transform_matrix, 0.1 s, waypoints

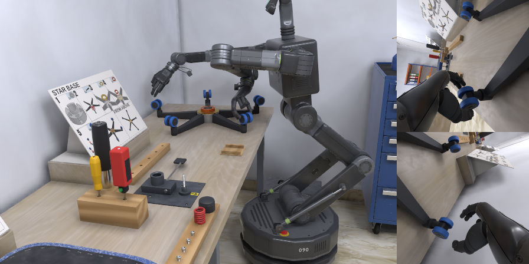R 678 -275 143, 52 -23 -82, 38 93 -2, 58, tips 15 10 125, 24 83 125, 6 84 125, -10 41 66, -21 39 60. L 257 86 89, -23 46 -85, -85 -52 -5, 59, tips 15 -9 124, 24 -83 125, 7 -83 125, -10 -41 62, -21 -40 56. Base. Camera 559 1775 591, -5 -95 -32, -100 6 -4
right matrix: -0.766 0.376 0.521 0.678 0.302 0.926 -0.225 -0.275 -0.567 -0.015 -0.823 0.143; gripper: 0.058; thumb: 0.015 0.010 0.125; index: 0.024 0.083 0.125; middle: 0.006 0.084 0.125; ring: -0.010 0.041 0.066; little: -0.021 0.039 0.060
left matrix: 0.468 -0.852 -0.234 0.257 -0.717 -0.521 0.464 0.086 -0.517 -0.049 -0.855 0.089; gripper: 0.059; thumb: 0.015 -0.009 0.124; index: 0.024 -0.083 0.125; middle: 0.007 -0.083 0.125; ring: -0.010 -0.041 0.062; little: -0.021 -0.040 0.056
base: 0.000 0.000 0.000

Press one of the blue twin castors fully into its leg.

right matrix: -0.772 0.362 0.523 0.677 0.289 0.932 -0.219 -0.275 -0.566 -0.018 -0.824 0.142; index: 0.024 0.084 0.125; middle: 0.006 0.084 0.126
left matrix: 0.468 -0.852 -0.234 0.257 -0.717 -0.521 0.463 0.086 -0.517 -0.049 -0.855 0.089; thumb: 0.015 -0.010 0.124; middle: 0.007 -0.084 0.125; little: -0.022 -0.040 0.056
base: 0.000 -0.001 0.000
